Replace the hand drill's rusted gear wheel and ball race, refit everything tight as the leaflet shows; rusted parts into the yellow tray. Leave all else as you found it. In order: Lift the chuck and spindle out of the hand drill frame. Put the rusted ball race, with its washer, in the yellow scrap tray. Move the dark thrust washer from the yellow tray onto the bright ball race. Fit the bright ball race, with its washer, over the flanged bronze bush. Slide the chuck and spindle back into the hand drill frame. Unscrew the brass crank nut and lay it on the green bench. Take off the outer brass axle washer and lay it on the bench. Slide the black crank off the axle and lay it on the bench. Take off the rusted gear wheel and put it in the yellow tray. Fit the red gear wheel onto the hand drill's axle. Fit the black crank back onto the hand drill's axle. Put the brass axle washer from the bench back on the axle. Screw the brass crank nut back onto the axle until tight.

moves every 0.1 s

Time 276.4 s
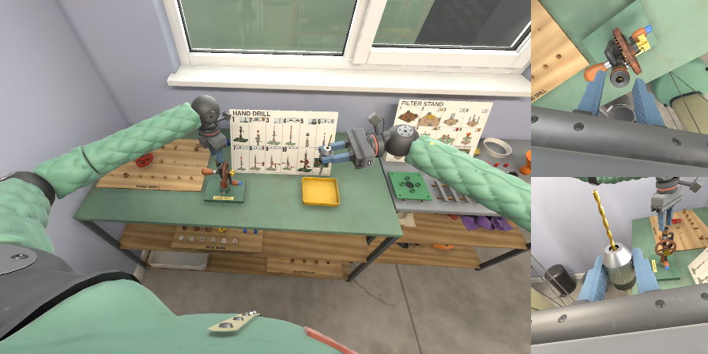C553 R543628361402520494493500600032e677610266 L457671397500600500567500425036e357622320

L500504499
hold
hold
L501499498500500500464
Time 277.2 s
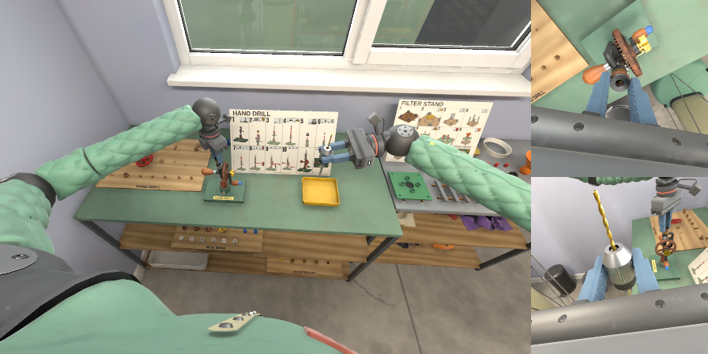C553 R543628361402520494493500600032e677610266 L457673398500600500567500425024e357623320

hold
L501493499500499500500
L501485499500498500500
L508483500501493500500
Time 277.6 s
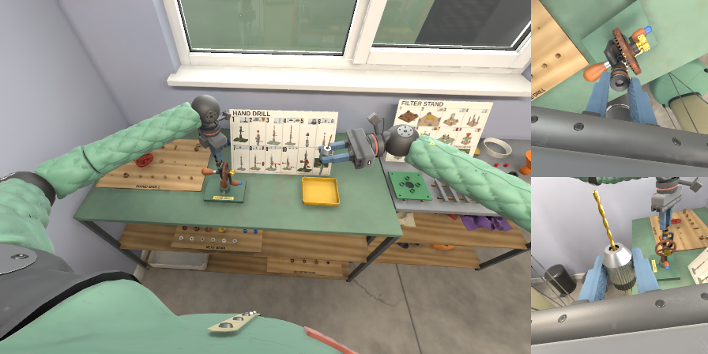C553 R543628361402520494493500600032e677610266 L458670398500600500568500427024e357622320

L519488503501486500500
L533497505500483500500
L546505506500484500500
L552513504500488500500
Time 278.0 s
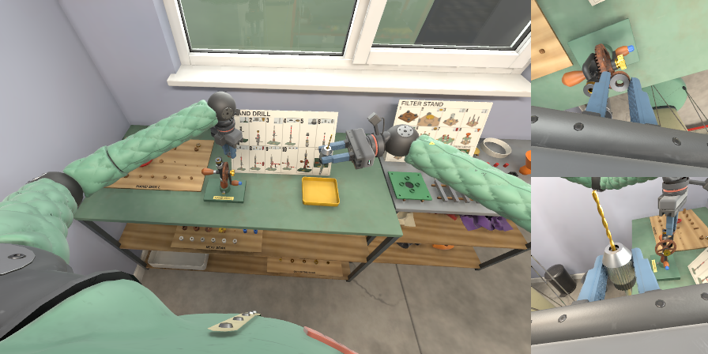C553 R544628361402520494493500600032e677610266 L473670400500600500583500444024e368629326

L553519503500491500500e549524520
R500498498 L550522501500494500500
L549524499501495500500
L548526498501497500500
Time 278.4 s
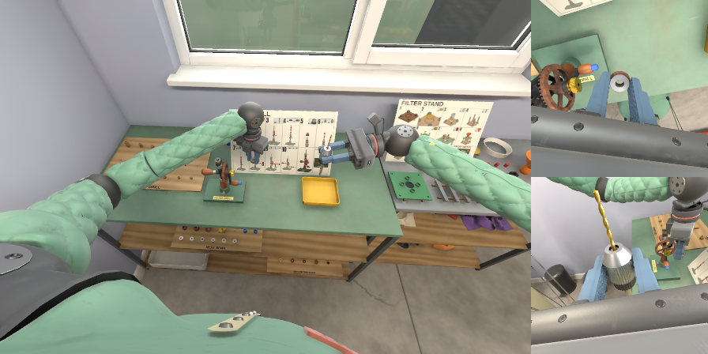C553 R543628361402520493493500600032e676610266 L494680401500600500588500452024e386639332

L547527499
L548529500
L547528500
L548529499
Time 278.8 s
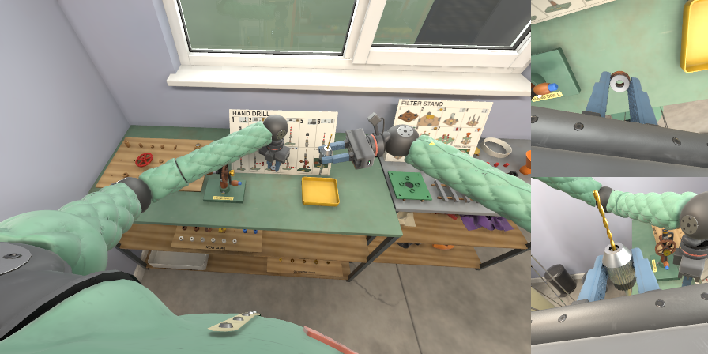C553 R543628361402520494493500600032e676610266 L514693401499600500588501452024e404646335

L546527500501501500500
L547527500500502499500
L548527500500503499500
L547526501501504500500
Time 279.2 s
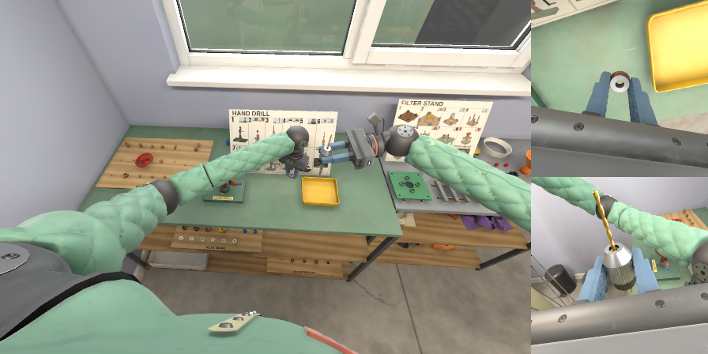C553 R543628361402520494493499600032e676610266 L534706402500600500586500449024e423651337

L548525501501504500500e553502508
L548525502500505499500e554499508
L549524502500507499500
L539517501501506499500
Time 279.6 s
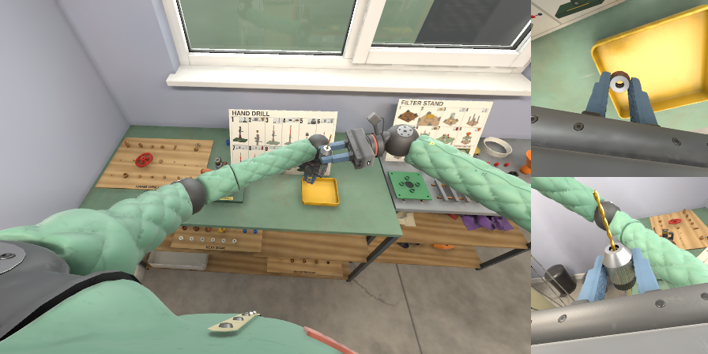C553 R543628361402520494493500600032e676610266 L555716403499600500582500442024e443652339

L519507500501504500500
hold
hold
L498498499
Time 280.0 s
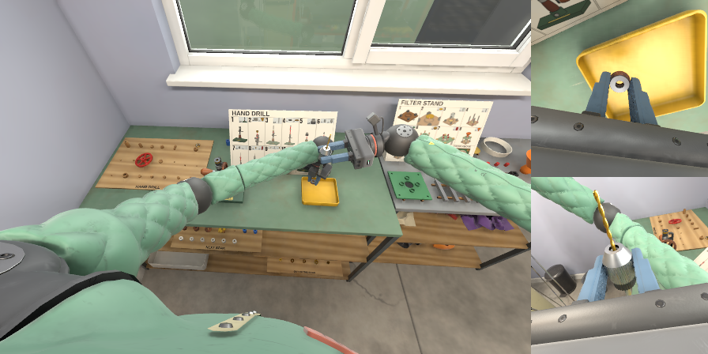C553 R542628361402520494493499600032e675610266 L557717403499600500580501441024e447651339

hold
hold
L499499499
hold
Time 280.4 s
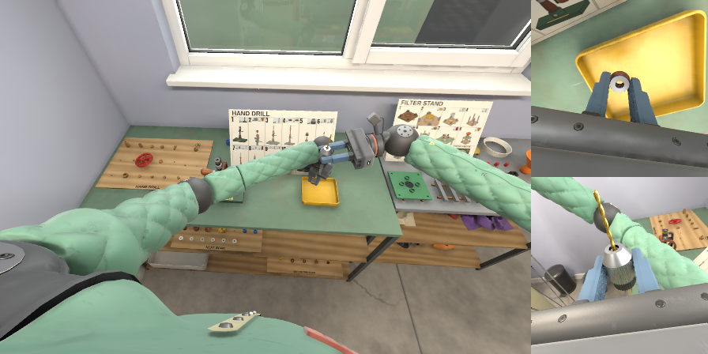C553 R543628361402520494493499600032e675610266 L557718403499600500580501441024e448651339

hold
hold
L496513500500499499500
L495526501
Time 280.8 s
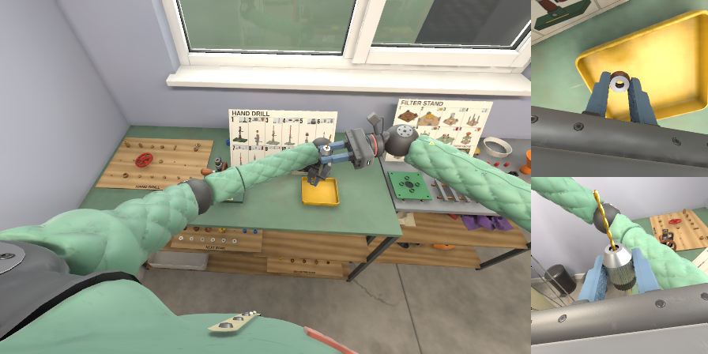C553 R543628361402520494493499600032e675610266 L556722403500600500581500441024e448652339

L496526500
L498514500500500500510
L499505500500500500507
hold
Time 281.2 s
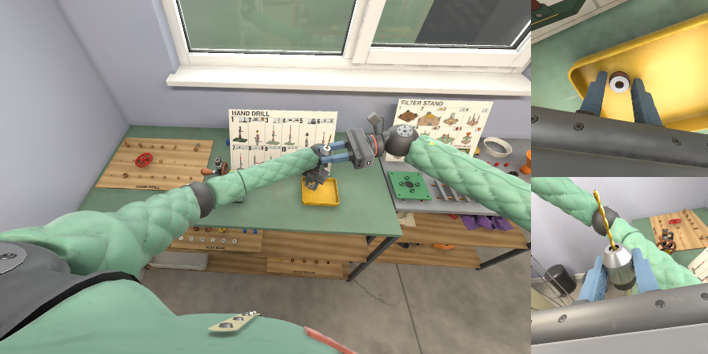C553 R543628361402520494493499600032e675610266 L556728404500600500581500441032e449654337

hold
L498498499
L498500499
L499502499
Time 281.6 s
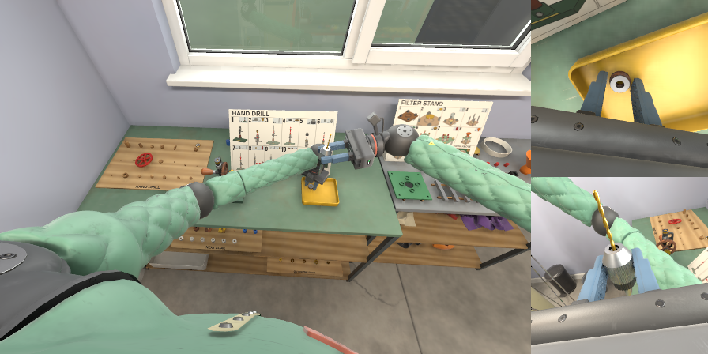C553 R543628361402520494493499600032e675610266 L556728404500600500581500441031e449654337

hold
hold
hold
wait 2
L499495499
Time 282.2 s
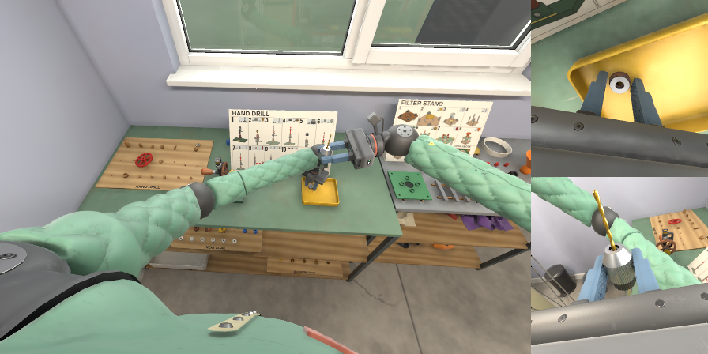C553 R543628361402520494493499600032e675610266 L556728404500600500581500441031e449654337

L499491499
L499491500
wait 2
L499498499500500500492
hold
L499499499
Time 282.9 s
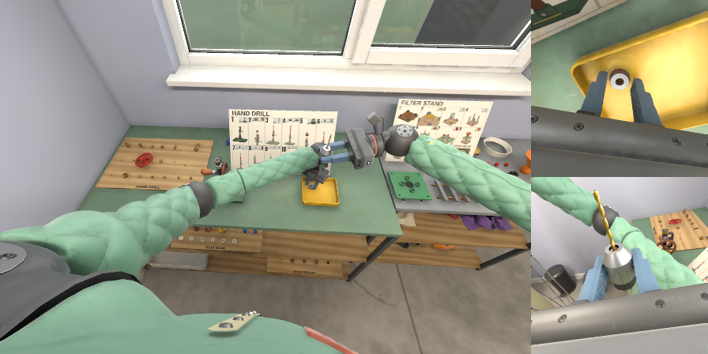C553 R543628361402520494493499600032e675610266 L556726404500600500581500441031e449654337

hold
hold
hold
hold
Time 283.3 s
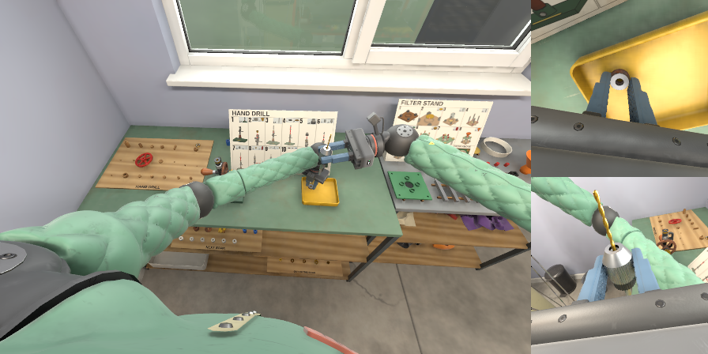C553 R543628361402520494493499600032e675610266 L556726404500600500581500441023e449654337

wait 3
L499500499
hold
L499500499501500500496
hold
L499498499
L498492499
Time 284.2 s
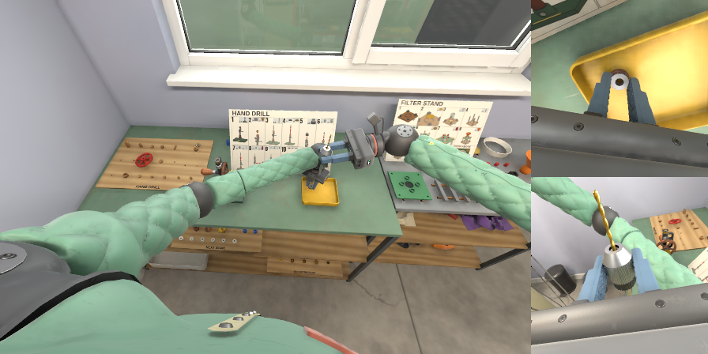C553 R543628361402520494493499600032e675610266 L556726404500600501581501441022e449654337

L499486499
L499487500
hold
hold
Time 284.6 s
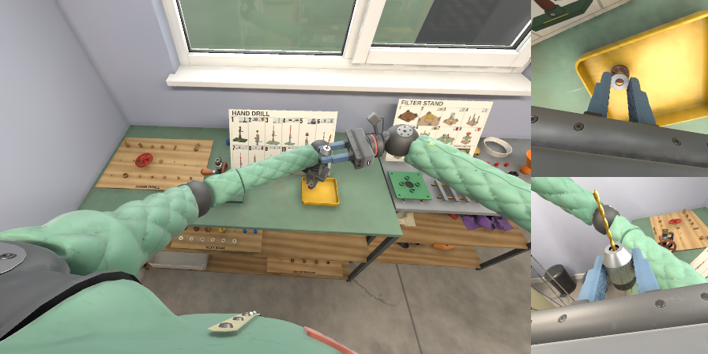C553 R543628361402520494493499600032e675610266 L556723404500600501581501441022e448653337

hold
hold
L493476500500499500500e497492508
L485454501500498500500
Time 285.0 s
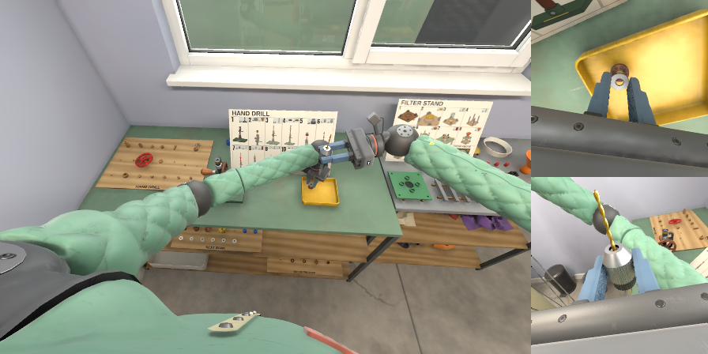C553 R543628361402520494493500600032e675610266 L555720403500600500581501442022e446652338

L478443502500498499500
L476447500499498500500
L473448502
L472447503500498500500
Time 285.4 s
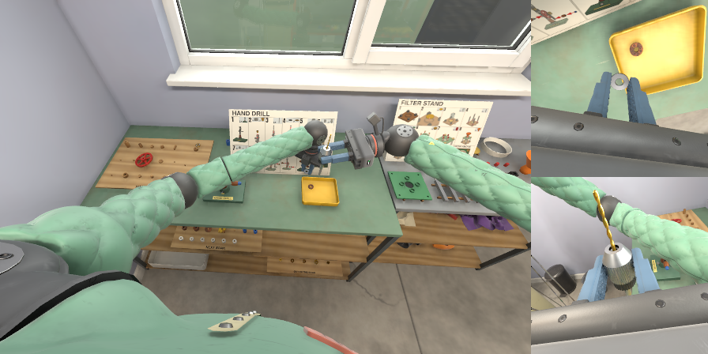C553 R543628361402520494493499600032e676610266 L546697404500600500583500444022e435648342

L469450504e477485511
L466451504e476483511
L463455505499499500500e475484509
L460459506499498500500
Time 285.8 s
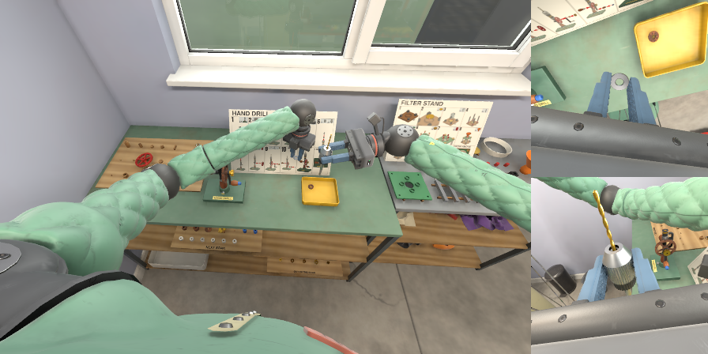C553 R543628361402520494493499600032e676610266 L532677406500600501584500446022e422642345

L456465508
L452469511500498500500e465477508
L449479514e460471509
L447487517500498500500e463477503
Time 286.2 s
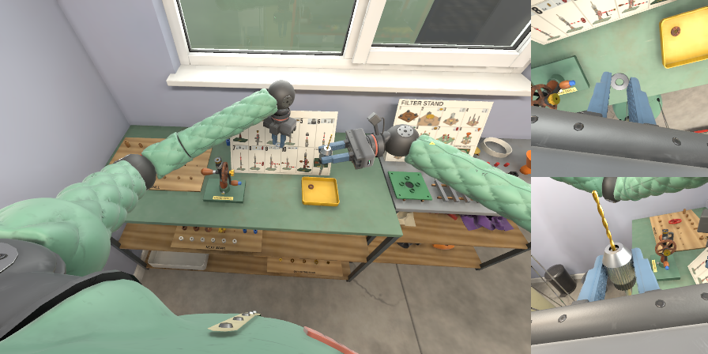C553 R543628361402520494493499600032e676610266 L514665411500600501585500448022e406633347

L446497519e468485497
L448505520499499500500
L450511522
L451515524500499500500
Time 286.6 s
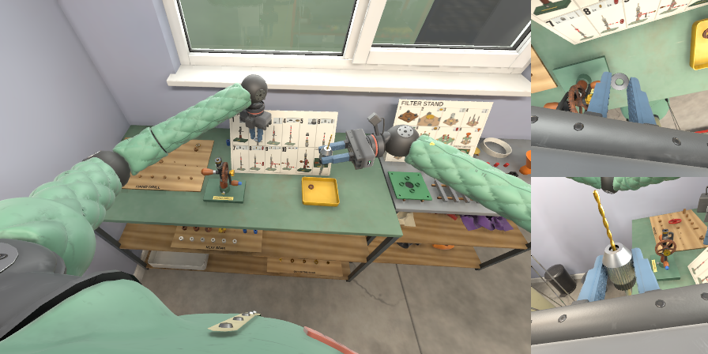C553 R543628361402520494493499600032e676610266 L492667420500600500586499449022e392628344

L452519525
L455520524501499501500
L456522525
L456524526500499500500
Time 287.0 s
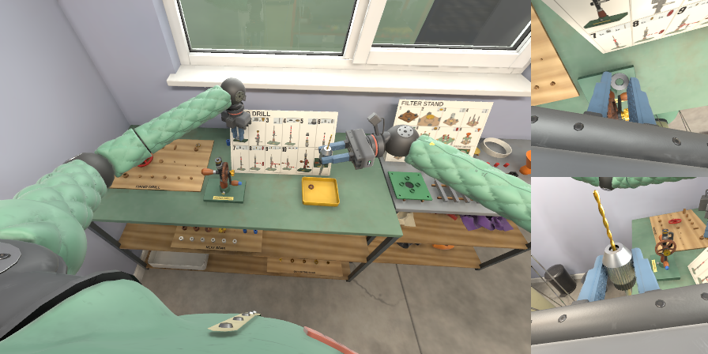C553 R543628361402520494493500600032e677610265 L473676431500600500587500450022e384627340

L457525526
L457525526
L458525527501499500500
L459525526
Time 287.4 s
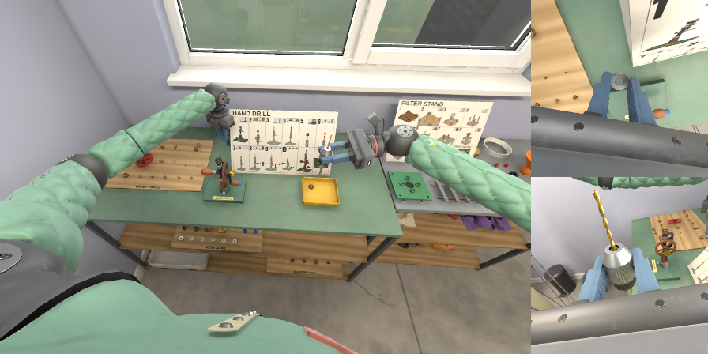C553 R543628361402520494493500600032e677610265 L454687442500600499587499451022e381626338

L460525526
L460525527
L460525528
L460524528
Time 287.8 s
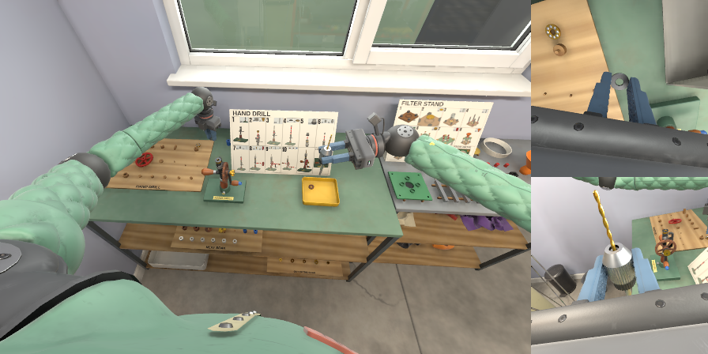C553 R543628361402521494493500600032e677610265 L437699454501600499587499451022e383626340

L459523528501499501500
L460521528
L458520528
L460515526
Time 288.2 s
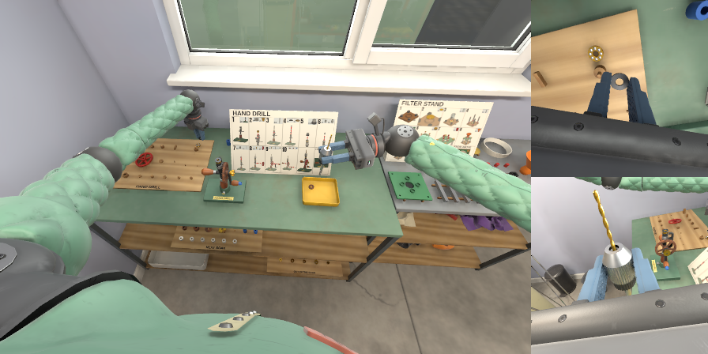C553 R543628361402521494493500600032e677610265 L419709466500600500588500452022e391625345

L475508515
hold
hold
hold
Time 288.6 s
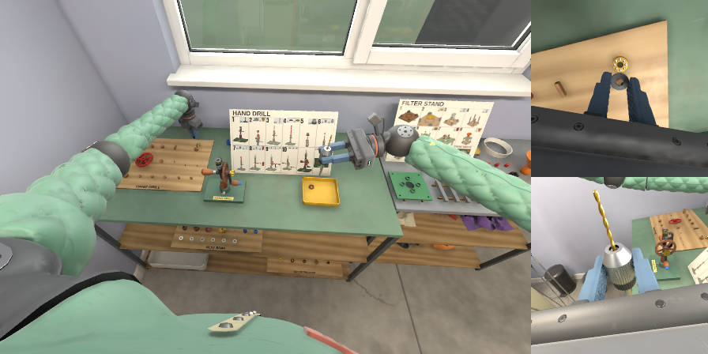C553 R543628360402520494493500600032e677610265 L412712470500600500588500452022e394623348

hold
L501498499
hold
hold
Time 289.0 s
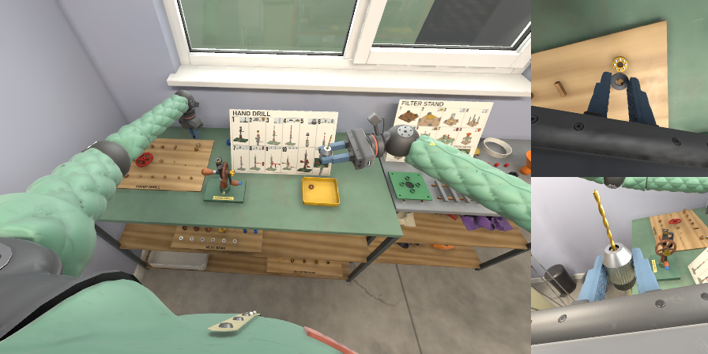C553 R543628361402520494493500600032e677610265 L413712471500600500588500452022e395623348

hold
hold
L501514498
L501530499500499499500
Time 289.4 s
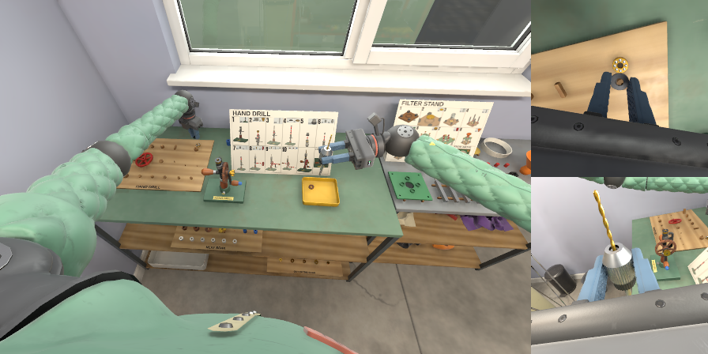C553 R543628361402521494493500600032e677610265 L412714471500600500588500452022e396624349

L502529498
L502514498
L501507498
L500506497
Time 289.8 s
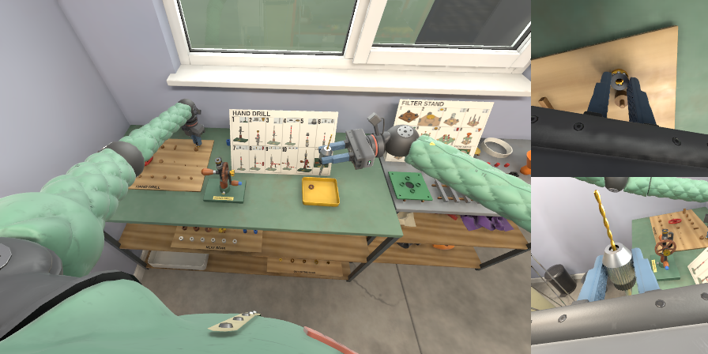C553 R543628361402520493493500600032e677610265 L413724471501600500588499453022e403626350

L500503497
L501499497500500500509
hold
hold
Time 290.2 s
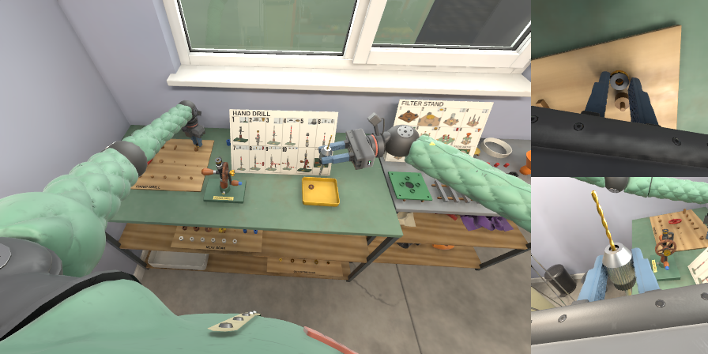C553 R543628361402520494493499600032e677610265 L413725471501600500588499453031e405626351

L500498498
hold
L500499497
L500502497500500500489
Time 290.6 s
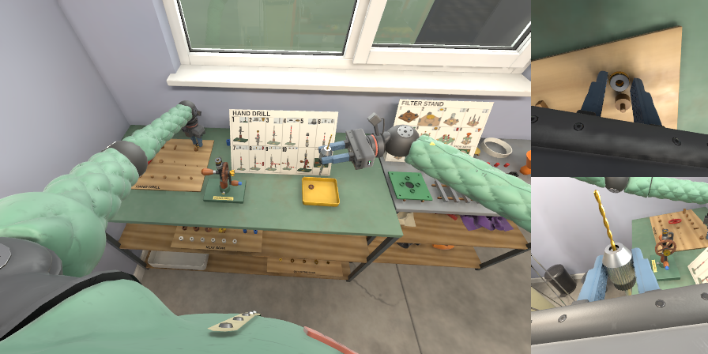C553 R543628361402520494493500600032e677610265 L413726471501600500588499453031e405626351

hold
hold
L500497497
L500496497
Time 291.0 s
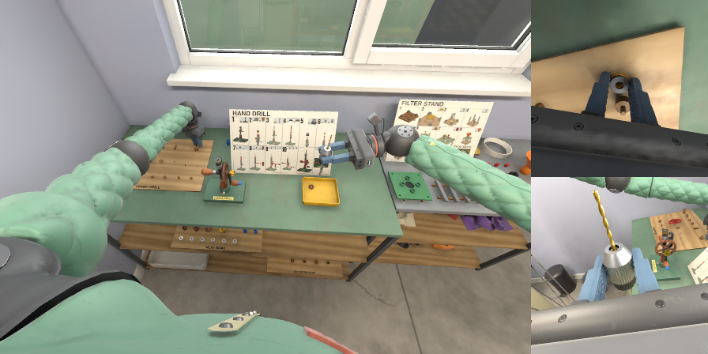C553 R543628361402520494493500600032e677610265 L413727471501600499588499453025e406626351

L500488497
L502478496
L507470488501502500500
L513467477501503500500e469501486
